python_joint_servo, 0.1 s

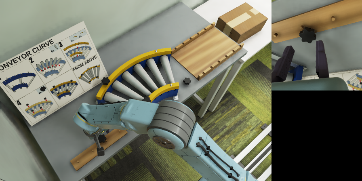R joints -25 40 2 92 -16 56 17, 556 249 67, 0 0 -100, 7 100 0, 45. Torso joints 504. Base. Camera 194 335 993, 40 -32 -86, -62 -78 0
arm.servo_j([-0.445, 0.692, 0.029, 1.612, -0.281, 0.975, 0.295])
arm.gripper.move(0.045)
torso.move(0.504)
base.move(0.000, 0.000, 0.000)

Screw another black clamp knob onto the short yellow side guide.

arm.servo_j([-0.444, 0.708, 0.028, 1.616, -0.273, 0.951, 0.303])
